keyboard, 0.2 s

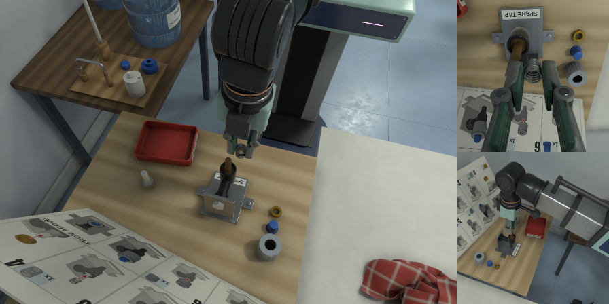R 29 438 289, 0 100 0, 96 0 -28, 19. Camera 617, 1 84 54, 100 -2 0

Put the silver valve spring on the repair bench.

> d22 f4 s4 x2
